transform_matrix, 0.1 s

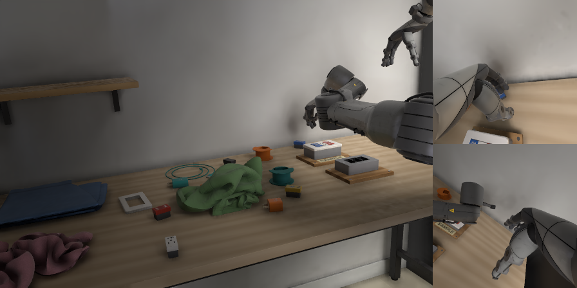R 606 -245 342, 0 0 -100, 100 0 0, 104, tips 9 -10 133, 25 112 135, 7 113 135, -11 113 131. L 845 -92 103, 8 -18 -98, -91 -41 0, 44, tips 14 -20 134, 25 -81 136, 7 -81 135, -11 -44 72. Base. Camera -336 789 427, 91 -33 -25, -36 -93 -7
right matrix: -0.001 1.000 -0.003 0.606 1.000 0.001 0.001 -0.245 0.001 -0.003 -1.000 0.342; gripper: 0.104; thumb: 0.009 -0.010 0.133; index: 0.025 0.112 0.135; middle: 0.007 0.113 0.135; ring: -0.011 0.113 0.131
left matrix: 0.401 -0.912 0.084 0.845 -0.895 -0.409 -0.177 -0.092 0.196 -0.005 -0.981 0.103; gripper: 0.044; thumb: 0.014 -0.020 0.134; index: 0.025 -0.081 0.136; middle: 0.007 -0.081 0.135; ring: -0.011 -0.044 0.072
base: 0.000 0.000 0.000

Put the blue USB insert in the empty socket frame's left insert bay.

right matrix: -0.001 1.000 -0.003 0.606 1.000 0.001 0.000 -0.244 0.000 -0.003 -1.000 0.342
left matrix: 0.259 -0.965 0.035 0.848 -0.957 -0.261 -0.124 -0.088 0.129 -0.001 -0.992 0.117; gripper: 0.021; thumb: 0.016 -0.043 0.129; index: 0.024 -0.070 0.134; middle: 0.007 -0.070 0.132; ring: -0.011 -0.044 0.069
